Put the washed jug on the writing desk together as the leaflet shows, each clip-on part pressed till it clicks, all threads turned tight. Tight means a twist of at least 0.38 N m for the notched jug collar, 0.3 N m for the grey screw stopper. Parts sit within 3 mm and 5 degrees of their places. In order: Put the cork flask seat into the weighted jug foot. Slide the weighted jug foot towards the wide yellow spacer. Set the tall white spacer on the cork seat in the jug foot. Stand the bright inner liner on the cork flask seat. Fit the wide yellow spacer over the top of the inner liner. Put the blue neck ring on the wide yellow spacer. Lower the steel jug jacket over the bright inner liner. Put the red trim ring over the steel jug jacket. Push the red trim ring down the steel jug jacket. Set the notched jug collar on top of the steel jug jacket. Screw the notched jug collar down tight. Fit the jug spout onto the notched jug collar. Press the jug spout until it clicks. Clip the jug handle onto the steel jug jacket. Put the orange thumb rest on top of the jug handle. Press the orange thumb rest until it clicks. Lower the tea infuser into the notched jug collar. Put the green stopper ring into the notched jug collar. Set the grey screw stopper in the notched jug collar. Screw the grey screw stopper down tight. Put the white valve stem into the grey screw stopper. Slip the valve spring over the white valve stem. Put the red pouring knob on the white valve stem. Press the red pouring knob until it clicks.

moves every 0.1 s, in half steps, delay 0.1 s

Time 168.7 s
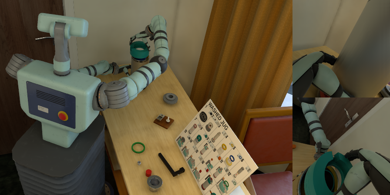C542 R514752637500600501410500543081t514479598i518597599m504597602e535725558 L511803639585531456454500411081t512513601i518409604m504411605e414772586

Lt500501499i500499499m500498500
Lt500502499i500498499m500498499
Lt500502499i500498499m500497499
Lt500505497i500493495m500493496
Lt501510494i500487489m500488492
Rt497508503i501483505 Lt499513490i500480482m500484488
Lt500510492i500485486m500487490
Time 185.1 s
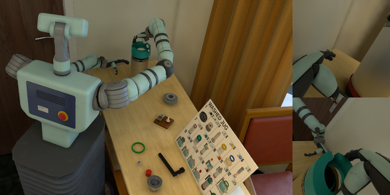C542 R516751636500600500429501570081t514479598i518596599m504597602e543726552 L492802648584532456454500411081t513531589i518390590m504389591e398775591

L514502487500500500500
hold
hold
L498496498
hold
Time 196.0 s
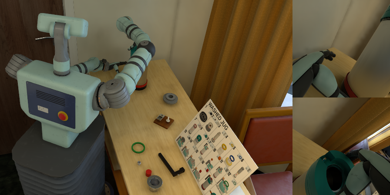C542 R516758637500600500600500503081t513472593i518600598m503598600e520710567 L496803646584531456454500411081t513531589i518390590m504389591e401775590

R495494495498412500500t500497497i500502498m500502498
R497496495498398502500m501502499
R499496496500396502500t500501500i500501499m501502499
R497496496500396502500t500502502
R497498496500396500500t500503503i501500500
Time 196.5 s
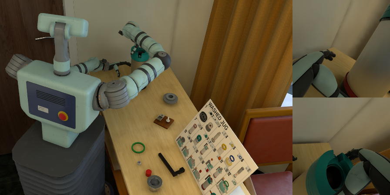C542 R515758636500600499563501578081t512470590i518603596m503602598e538717556 L496803646584531456454500411081t513531589i518390590m504389591e401775590

R497498496500396500500m500499500
R499498496498396502500
R500498498498396502500
R500498498500396502500i500503498m500504498
R500498498500396502500m500505497
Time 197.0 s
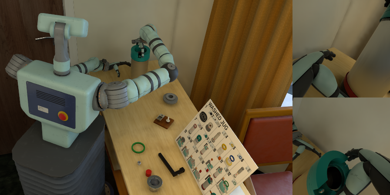C542 R515757636500600499459501591081t513472593i519604595m503602597e547728547 L496803646584531456454500411081t513531589i518390590m504389591e401775590

R500498498500396500500i499503498
R498498498500396500500
R496498499500402500500
R495498497500438500500
hold
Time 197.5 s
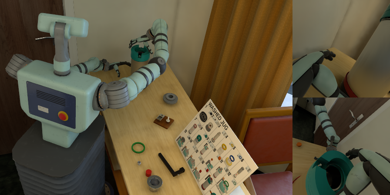C542 R516758636499600500405499532081t513472593i518606593m503606595e534727559 L496803646584531456454500411081t513531589i518390590m504389591e401775590

R499496494
hold
hold
hold
R498498498500502498500t500505503i500493505m501495504
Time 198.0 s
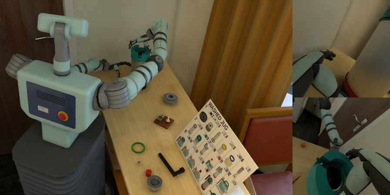C542 R516758636500600499404500528081t513472593i518606593m503606595e531726561 L496803646584531456454500411081t513531589i518390590m504389591e401775590

R498498498502506498500
R498498498502510500500i500493505m500495504
R497498496502510500500t500498499i500493504m500494504
R497502496500510500500i500498500m500494503
R499504496500512500500m500494503
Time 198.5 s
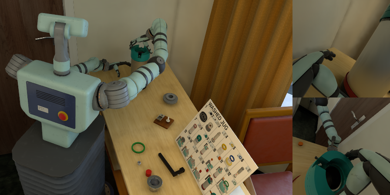C542 R515758636501600500406501535081t512473594i518600598m503598601e533727559 L496803646584531456454500411081t513531589i518390590m504389591e401775590

R502506498500532500500i499500500m500494503
R502506498500570500500t501506503i499494503m500498500
R501502496500596500500t501513507i499489505m500495501
R499504496502604500500t501519509i500485506m499493501
R498506498502604500500t501512506i500489504m499494501
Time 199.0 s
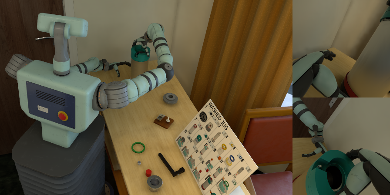C542 R516759636501600499440502580081t512475594i518599598m504598601e543730551 L496803646584531456454500411081t513531589i518390590m504389591e401775590

R498506498502604502500t502508504i500491504
R498506498502604502500
R498506498502604500500i500489505m499492502
R498506500502604500500
R498506500502604500500t500504502i500487505
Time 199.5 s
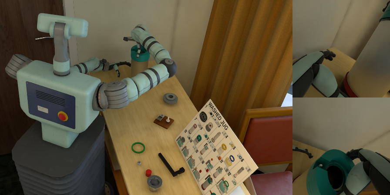C542 R515759636500600499534501594081t513478597i518601597m504599600e546722549 L496803646584531456454500411081t513531589i518390590m504389591e402775590

R498506500502604498500
R500506500501606496500
R500506500501604496500
R500506500501604496500
R500506498501582496500t499504502i500487506m500491502
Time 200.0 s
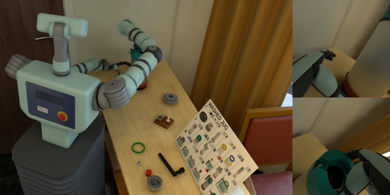C542 R516759637499600499597501523081t512478597i518600597m503599601e529714562 L496803646584531456454500411081t513531589i518390590m504389591e402775590

R500504498501538496500
Rt500506502i500485506m500490502
Rt500506503i500483506
hold
R498504498t500503502i500492504m499495502
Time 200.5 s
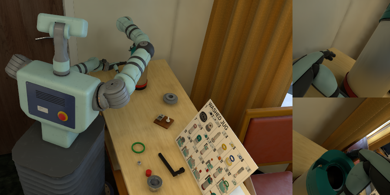C542 R516759637499600500600501496081t512478597i518599598m504598601e519711567 L496803646584531456454500411081t513531589i518390590m504389591e402775590

R498500498t500501500i500501500m500501500
R498496498499494496500t498500499i500502499m500501499
R500492498499484494500t498498498i500501499m500501498
R499490496499460496500t500497498i500501499m500502498
R499492496500428498500t500497498i500502498m500503498
R501496494498406500500t501494495i500504496m500507495
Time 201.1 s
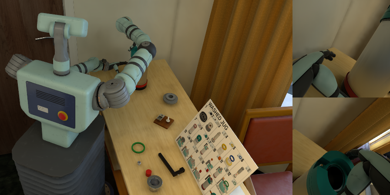C542 R515758637501600500599499512081t511476595i518603596m504601599e523711565 L496803646584531456454500411081t513531589i518390590m504389591e401775590

R501496494498400500500t501497498i500503497m500505496
R499496496500400500500
R498498498498400500500
R498498498498400500500
R498498498498400502500
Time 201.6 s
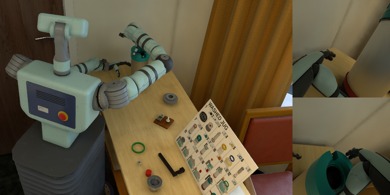C542 R515758636502600499549500587081t512472592i518606593m504607594e542720552 L496803646584531456454500411081t513531589i518390590m504389591e401775590

R500498498498400502500
R500498498498398502500
R500496498498400502500
R500496498498400502500
R500498498498400502500
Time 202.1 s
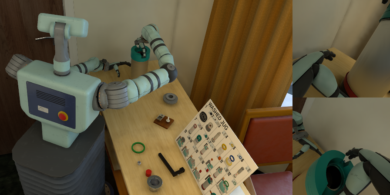C542 R516758636502600499448502586081t512472593i518606593m504607594e545729549 L496803646584531456454500411081t513531589i518390590m504389591e401775590

R498498498500400500500
R495498497500422500500
R495496495500462500500
hold
hold
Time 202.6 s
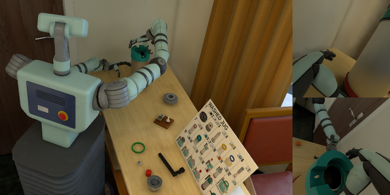C542 R516758636501600500407501537081t512472593i518606593m504607594e534728559 L496803646584531456454500411081t513531589i518390590m504389591e401775590

hold
R498498498
Rt500503502i500498502m500496502
R498498498500506500500t500505504i500495504m500494504
R498500498500510500500
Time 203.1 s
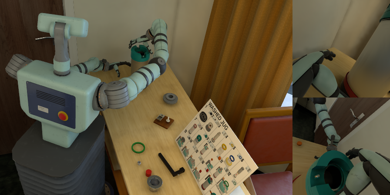C542 R516758636501600500407501538081t512473593i518606594m504605595e535728559 L496803646584531456454500411081t513531589i518390590m504389591e401775590

R498500498500510500500i500494504m500495504
R497498496500510502500t501498498i500495504m500495504
R497498496500510500500i500495503m500495503
R498500498500516500500i499500500m500494503
R500504498500550500500t500504502i499495502m500498500
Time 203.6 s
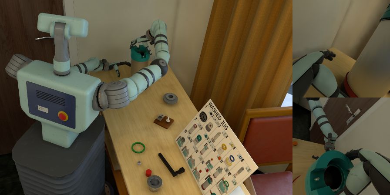C542 R515758636501600500412501547081t513473593i519599599m504598601e537729556 L496803646584531456454500411081t513531589i518390590m504389591e401775590

R502506498502584498500t500511506i499491503m499496500
R501506496502596500500t502518509i500486505m499494501
R499506496502600502500t502512507i500491504m500495501
R498506498502600502500t503509504i499492503
R496508499502600502500t503508504i499491504
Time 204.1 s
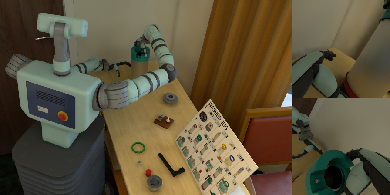C542 R516759636501600499473501596081t511477596i518599598m503598600e547726547 L496803646584531456454500411081t513531589i518390590m504389591e402775590

R496506499502600500500t503506503i499489505m500493502
R496506501504600499500
R496506501504600499500t501506503i500486506m500491503
R496506501502600498500
R498506502501600496500t500508503i500485506m501491502
